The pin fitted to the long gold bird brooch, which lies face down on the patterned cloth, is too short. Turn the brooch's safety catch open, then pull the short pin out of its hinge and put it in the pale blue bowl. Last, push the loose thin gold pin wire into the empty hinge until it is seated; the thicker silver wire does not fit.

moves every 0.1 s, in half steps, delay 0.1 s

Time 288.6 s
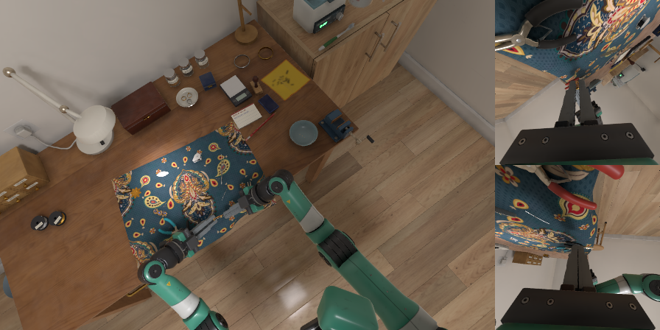C571 R459724278427562471540505409000e542695250 L450722275555555563462449577006e454707195

hold
R494498496
hold
R492496494
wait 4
R490498495
R490496495
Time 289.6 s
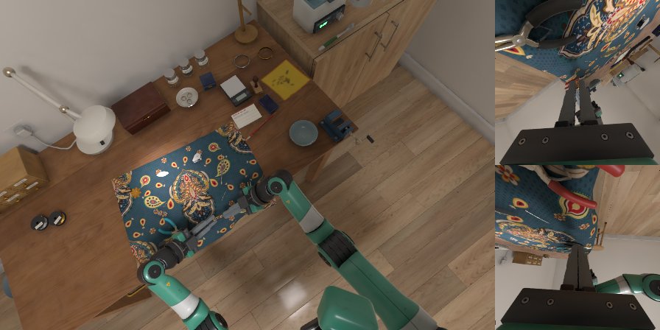C571 R459723277427562471540505409000e542695250 L450722275555555563462449577006e454707195

R488496495
R488496493
hold
hold
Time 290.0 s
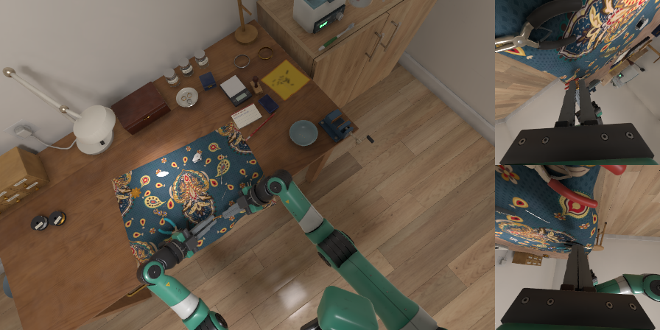C571 R458723277427562471540505409000e542694250 L449722275555555563462449577006e453707194

R490496495500500502500
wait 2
R490496493
R488496493
hold
R485496491
hold
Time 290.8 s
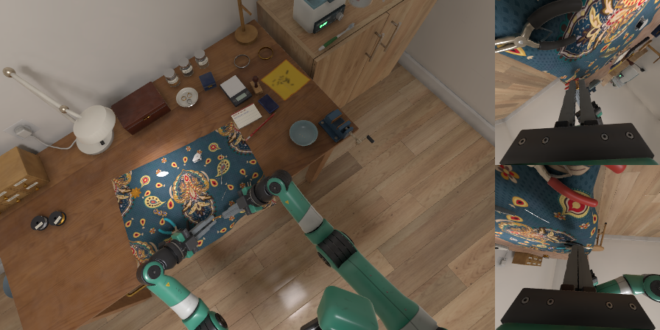C571 R458723277427563472540505409000e541694250 L449722275554555563462449577006e453707194

hold
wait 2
R492496494
R494496496
R496498498
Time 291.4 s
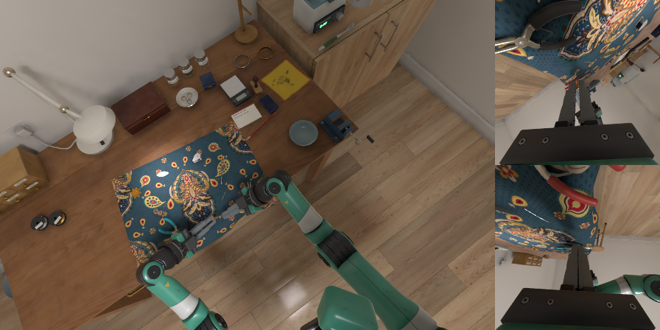C571 R458723277427563472540505409000e541694250 L449722275554555563462449577006e453707194

R498498498
R500500500
R502500500
R504500502
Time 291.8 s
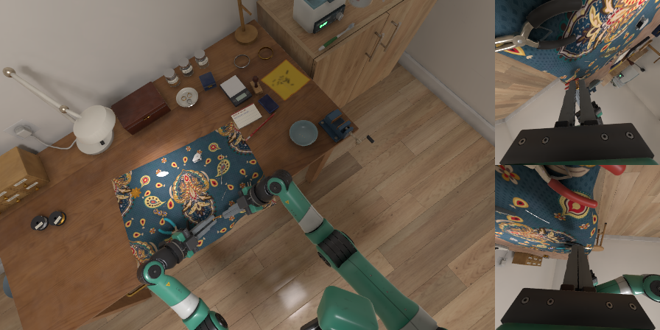C571 R458724277427563472540505409000e542694250 L449722275555555563462449577006e454707195

R506500502
R506502504
R506502504
R506502504
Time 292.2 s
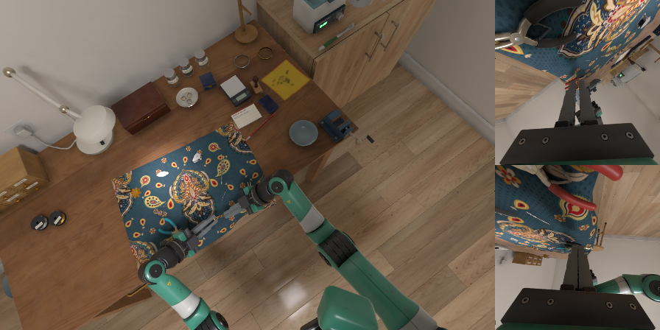C571 R459724278427562471540505409000e542695250 L450722275555555563463449577006e454707195

hold
hold
hold
hold
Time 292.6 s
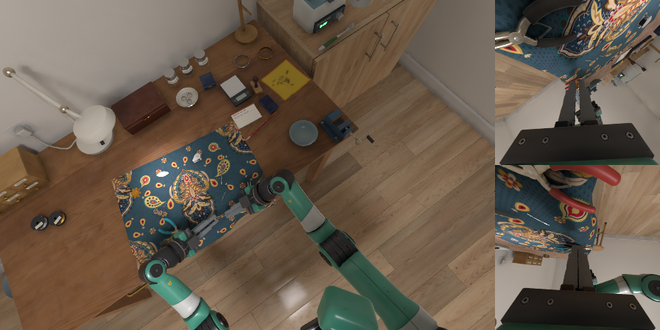C571 R460724278427562471540505409000e543696251 L451723276555555563463449577006e454707195

hold
hold
hold
R502498502
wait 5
R498498500
hold
hold
R498498500
R498498500
hold
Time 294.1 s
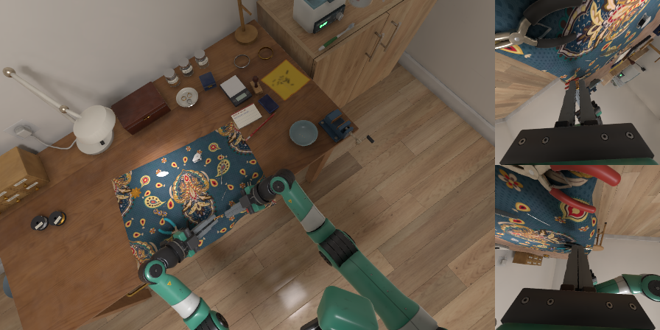C571 R460724278427562471540505409000e543696251 L450722275555555563462449577006e454707195

hold
R498498500
hold
hold
hold
R498498500
hold
R498498498
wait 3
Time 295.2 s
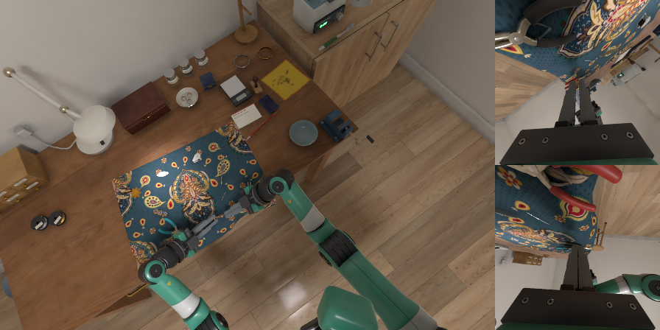C571 R460724278427562471540505409000e543695251 L450722275555554563462449577006e454707195

hold
hold
R498498500
hold
hold
R498498500
hold
R496498498
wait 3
